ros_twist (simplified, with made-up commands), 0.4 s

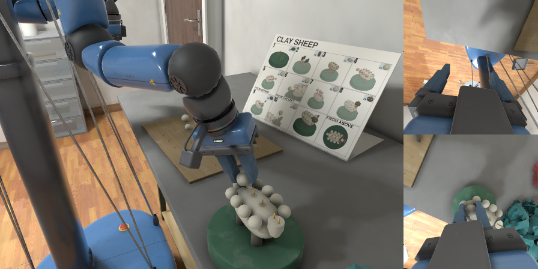R 292 -526 133, 39 1 -92, 65 -71 26, 26. L 177 216 201, -7 0 -100, 0 -100 0, 94. Base. Camera 59 -916 454, 32 82 -47, 92 -38 -4

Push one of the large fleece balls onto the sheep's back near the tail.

right_twist: {linear: {x: 0.001, y: -0.007, z: -0.022}, angular: {x: 0.00, y: 0.00, z: 0.00}}
right_gripper: {position: 0.000}
left_twist: {linear: {x: 0.000, y: 0.000, z: 0.000}, angular: {x: 0.00, y: 0.00, z: 0.00}}
left_gripper: {position: 0.094}
cmd_vel: {linear: {x: 0.000, y: 0.000}, angular: {z: 0.000}}
